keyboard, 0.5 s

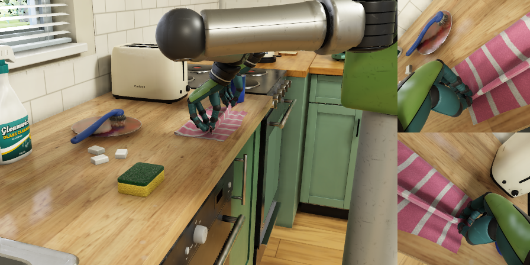R 113 355 1345, 12 99 -4, -94 13 32, 0, tips 16 47 121, 21 61 125, 4 57 124, -13 56 121, -27 59 109. L 25 357 1115, 13 99 -5, 94 -14 -32, 0, tips 15 -34 124, 21 -46 124, 4 -46 124, -13 -47 122, -28 -49 109. Camera 391, 0 32 95, 100 -1 0

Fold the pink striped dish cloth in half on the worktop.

R> d5 f5 s2 L> d5 f5 s2 l1
